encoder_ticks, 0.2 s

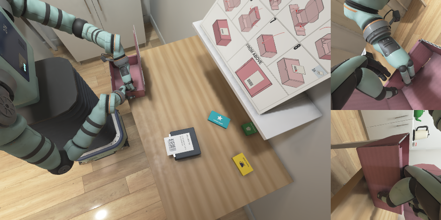R joints 4 22 -21 123 51 -71 -46, 411 -117 776, 60 -6 -80, 11 99 0, 4, tips 13 32 103, 17 49 104, 4 49 105. L joints 49 12 -46 98 73 -87 -8, 423 -97 836, 24 -3 -97, 11 99 0, 26, tips 13 -20 105, 17 -59 105, 4 -59 105. Torso joints 228. Base. Camera 418 -537 1506, 15 36 -92, 93 -36 1
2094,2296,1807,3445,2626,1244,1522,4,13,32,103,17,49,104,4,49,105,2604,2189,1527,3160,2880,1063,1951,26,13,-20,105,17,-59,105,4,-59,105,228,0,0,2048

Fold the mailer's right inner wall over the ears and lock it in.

2093,2295,1806,3442,2624,1247,1520,1,12,45,98,17,42,102,4,43,103,2598,2189,1525,3158,2875,1069,1944,26,13,-20,104,17,-59,105,4,-59,105,228,0,0,2048
